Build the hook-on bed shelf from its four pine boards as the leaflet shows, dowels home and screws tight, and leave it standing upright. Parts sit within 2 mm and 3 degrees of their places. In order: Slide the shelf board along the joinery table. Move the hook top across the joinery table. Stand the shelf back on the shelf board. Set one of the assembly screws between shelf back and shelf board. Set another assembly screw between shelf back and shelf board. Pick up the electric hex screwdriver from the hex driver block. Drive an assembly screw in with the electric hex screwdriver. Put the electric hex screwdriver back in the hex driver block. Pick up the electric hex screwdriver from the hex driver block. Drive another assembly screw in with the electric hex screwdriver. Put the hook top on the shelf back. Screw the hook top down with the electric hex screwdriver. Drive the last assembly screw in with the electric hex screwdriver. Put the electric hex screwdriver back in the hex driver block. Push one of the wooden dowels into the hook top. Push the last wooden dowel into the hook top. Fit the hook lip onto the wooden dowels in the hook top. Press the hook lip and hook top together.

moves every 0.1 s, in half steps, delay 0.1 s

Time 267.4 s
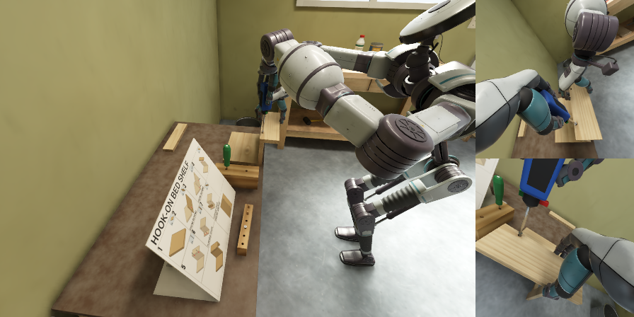C538 R541643502501600498401501514078t522507653i529606654m506606654e605592609 L529601473498600498517499401035t523471653i529414654m506417654e586578356

L500510500
hold
L498512500
hold
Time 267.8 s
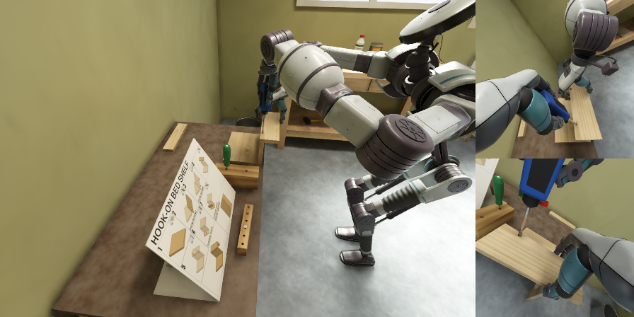C538 R541643502501600498401501514078t522507653i529606654m506606654e605592609 L529601473498600498517499401035t523471653i529414654m506417654e586578356

L498512500
Lt495455482
L500514500
hold
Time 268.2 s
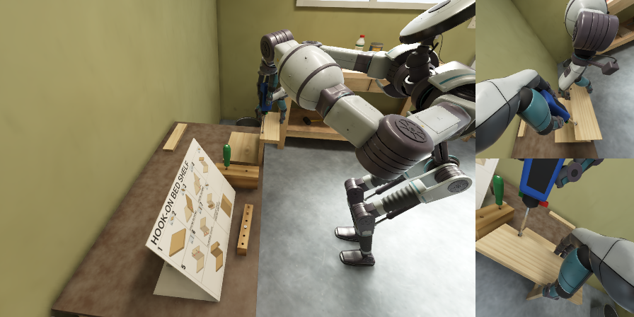C538 R541643502501600498401501514078t522507653i529606654m506606654e605592609 L529601473498600498517499401035t523471653i529414654m506417654e586578356

L498514500
hold
L498514500
Rt503550490 L498516500t494455482
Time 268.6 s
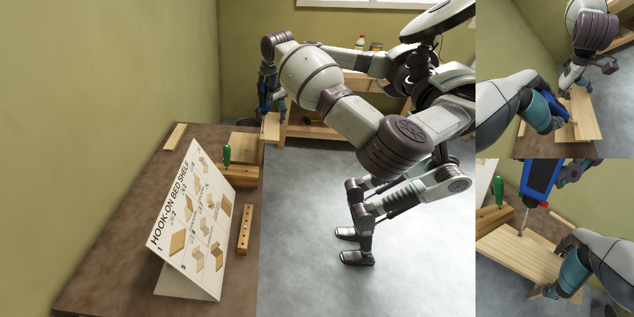C538 R541643502501600498401501514078t522507653i529606654m506606654e605592609 L529602473498600498517499401035t523471653i529414654m506417654e586578355

hold
L498516500
hold
L498516500
